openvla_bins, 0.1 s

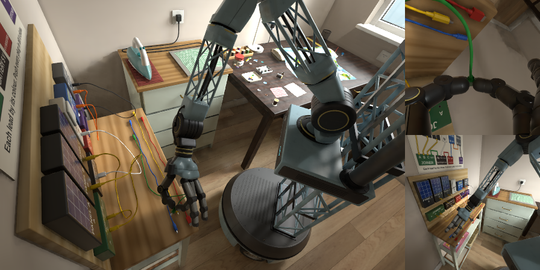R -90 245 662, -14 99 -1, 87 12 -48, 4, tips 0 -17 158, 30 95 176, 0 10 161, -30 95 176. Base. Camera 1519, 10 -66 -75

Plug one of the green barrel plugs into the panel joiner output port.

123 122 132 122 140 134 0 128 128 128 128 128 128 128 128 128 128 128 128 128 128 128
